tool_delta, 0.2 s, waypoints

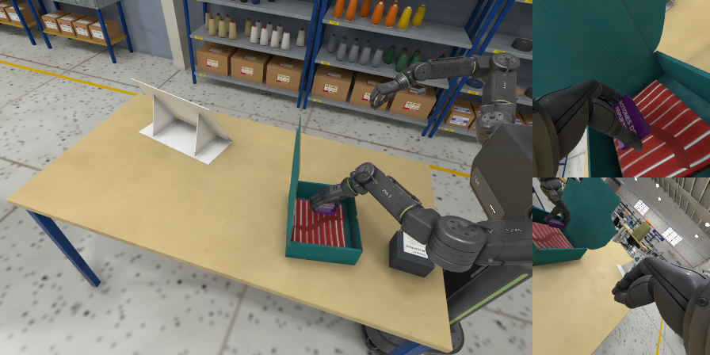R 487 618 1024, -30 95 -8, -92 -31 -24, 0, tips 9 35 104, 18 40 105, 3 43 106, -11 42 102, -23 44 92. L 255 774 628, -2 100 0, 99 2 -11, 72, tips 13 6 105, 18 -79 107, 3 -78 106, -11 -78 102, -23 -90 84. Base. Camera 906, 5 72 69, 100 -7 0

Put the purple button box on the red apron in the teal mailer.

R500500500t499502499i500499500m500498499r500501500l500500500 L502499555501500498485t499483503i499505501m501508499r500504500l500501500 B500500500
